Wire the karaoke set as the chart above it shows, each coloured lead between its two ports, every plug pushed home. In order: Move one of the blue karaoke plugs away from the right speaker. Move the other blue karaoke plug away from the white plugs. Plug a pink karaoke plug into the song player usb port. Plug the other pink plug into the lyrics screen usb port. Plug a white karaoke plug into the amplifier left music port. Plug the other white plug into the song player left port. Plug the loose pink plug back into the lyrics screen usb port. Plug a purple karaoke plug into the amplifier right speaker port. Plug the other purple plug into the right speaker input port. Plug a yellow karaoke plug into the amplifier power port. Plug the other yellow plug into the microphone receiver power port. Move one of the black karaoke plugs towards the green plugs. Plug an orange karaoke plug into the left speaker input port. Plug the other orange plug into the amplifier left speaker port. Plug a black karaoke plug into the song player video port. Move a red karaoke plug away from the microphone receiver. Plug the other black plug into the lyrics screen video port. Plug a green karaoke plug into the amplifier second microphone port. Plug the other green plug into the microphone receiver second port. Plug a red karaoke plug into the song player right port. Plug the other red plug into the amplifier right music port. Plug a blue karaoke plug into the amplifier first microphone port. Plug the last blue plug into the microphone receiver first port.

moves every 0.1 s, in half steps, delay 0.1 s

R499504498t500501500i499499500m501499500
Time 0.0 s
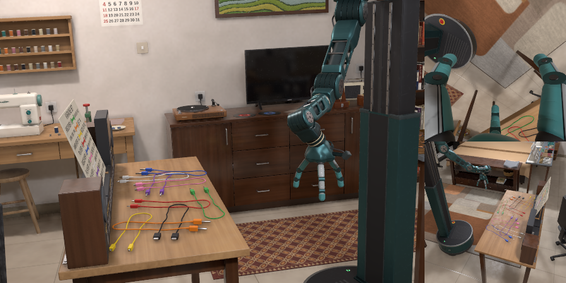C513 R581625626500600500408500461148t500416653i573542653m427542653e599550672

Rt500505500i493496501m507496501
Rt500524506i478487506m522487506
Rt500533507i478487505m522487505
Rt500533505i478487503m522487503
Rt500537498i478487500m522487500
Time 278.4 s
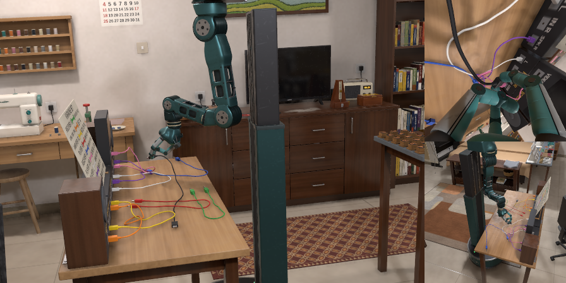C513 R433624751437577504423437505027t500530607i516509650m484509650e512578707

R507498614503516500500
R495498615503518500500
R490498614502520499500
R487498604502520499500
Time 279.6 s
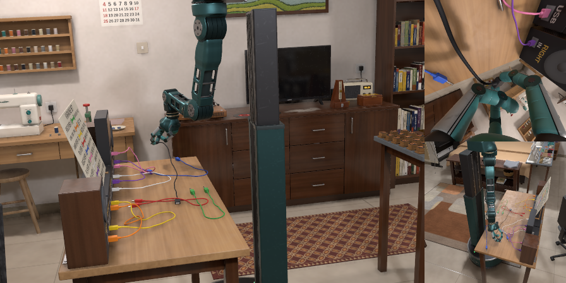C513 R428624810442578523427438529027t500530607i516509650m484509650e485575738

R491500542500508500500
R495500521500504500500
hold
hold
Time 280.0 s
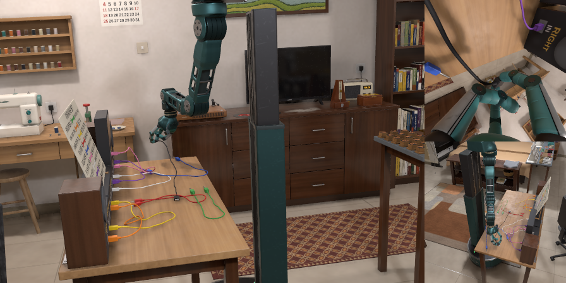C513 R426624818444579526428438533027t500530607i516509650m484509650e481572745

hold
hold
R502500496
R505498496
R508496497
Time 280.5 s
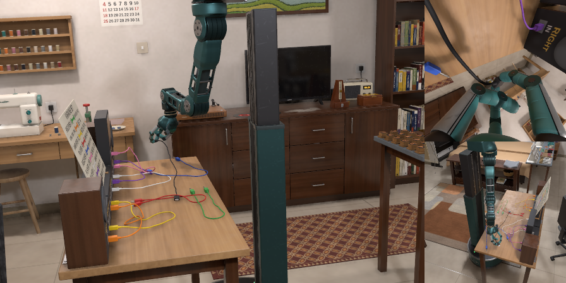C513 R426624818444579526428438533027t500530607i516509650m484509650e481571745

hold
hold
R504500495
hold
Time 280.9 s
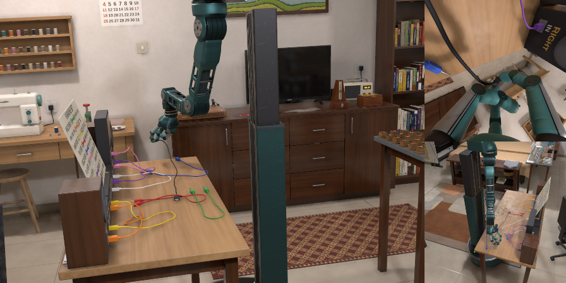C513 R427623818444579526428438533027t500530607i516509650m484509650e481572745

hold
hold
hold
hold
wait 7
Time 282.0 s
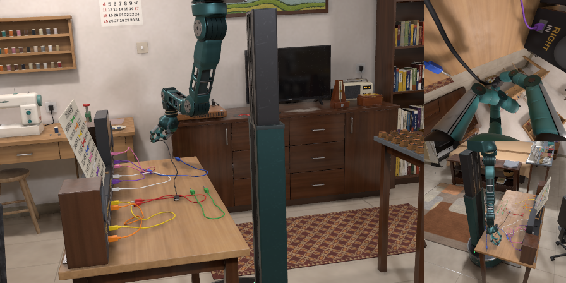C513 R427623818444579526428438533027t500530607i516509650m484509650e481572745

hold
hold
hold
hold
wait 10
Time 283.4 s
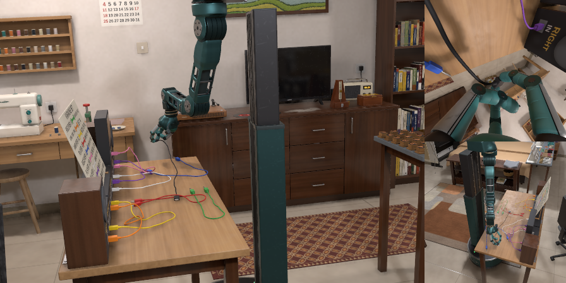C513 R427623818444579526428438533027t500530607i516509650m484509650e481572745

hold
hold
hold
hold
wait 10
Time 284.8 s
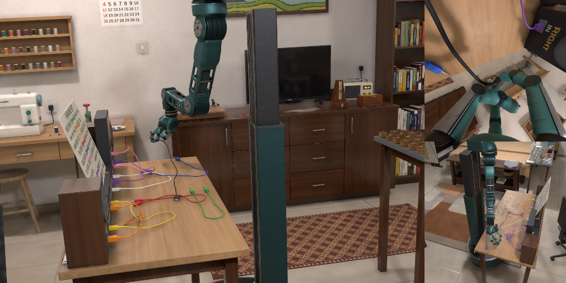C513 R427623818444579526428438533027t500530607i516509650m484509650e481572745

hold
hold
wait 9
R486504481502490503500
R468510464502478506500
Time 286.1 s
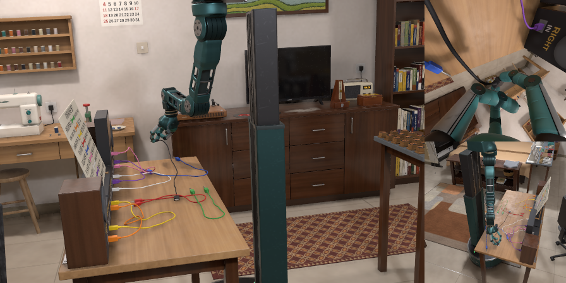C513 R427623818444579526428438533027t500530607i516509650m484509650e481572745

R452516448503464510500
R442518438502456513500
R438520432502454513500
R435520429502454513500
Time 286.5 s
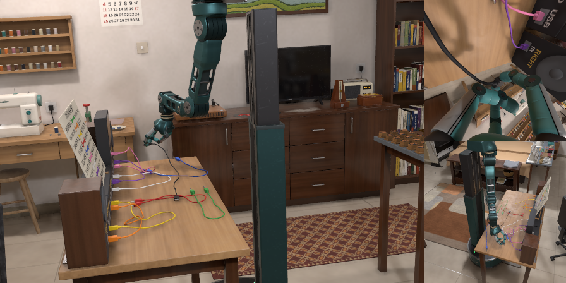C513 R417626809434574513427433515027t500530607i516509650m484509650e480573742

R437522425499458513500
R442522424500466510500
R450520422500480507500
R462518421500492503500
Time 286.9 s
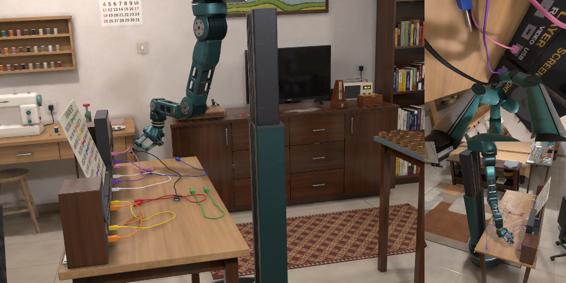C513 R403630794427568493432427493027t500529607i516509650m484509650e477573740

R477516425
R490514428
R498512437
R502512442
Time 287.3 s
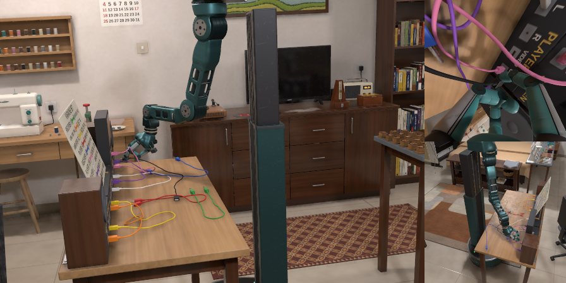C513 R397634778427568490433426491027t500530607i516509650m484509650e478575733

R499520448
R494526458
R489530471
R487530482
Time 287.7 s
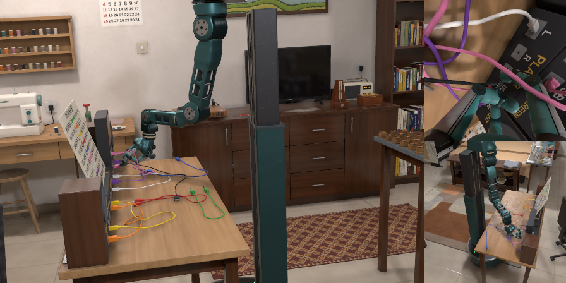C513 R396638768427567490433426491027t500529607i516509650m484509650e481576728

R491518492
R498506494
hold
hold
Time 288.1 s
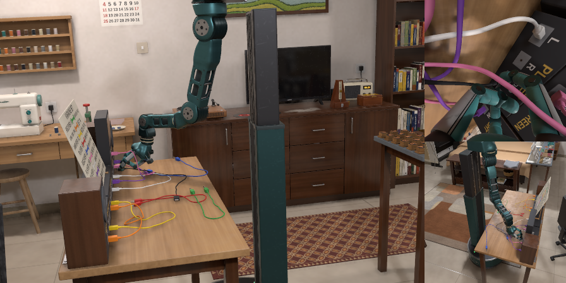C513 R394642767427567490433426491027t500530607i516509650m484509650e479576728

hold
hold
R496502495501498504500
R488502494502496509500
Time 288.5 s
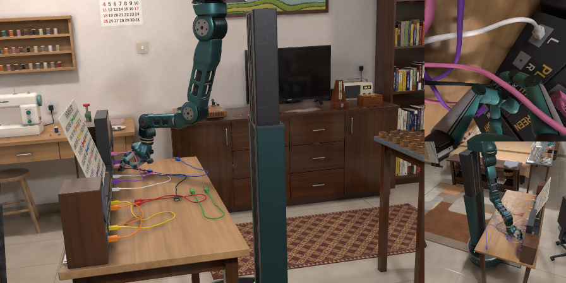C513 R394642767427567490433426491027t500530607i516509650m484509650e479576728

R485502493
R487500492501498504500
R488498494
R488498494
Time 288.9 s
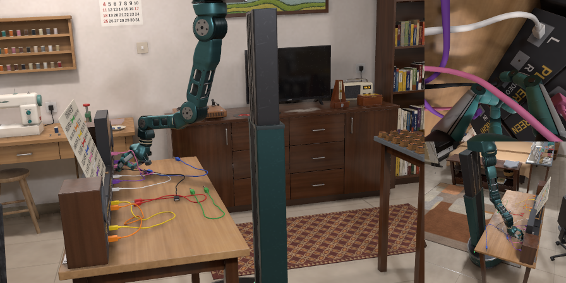C513 R391642766424564489437423489027t500530607i516509649m484509650e478576729

hold
R492498496
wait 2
R489498495
R482500493
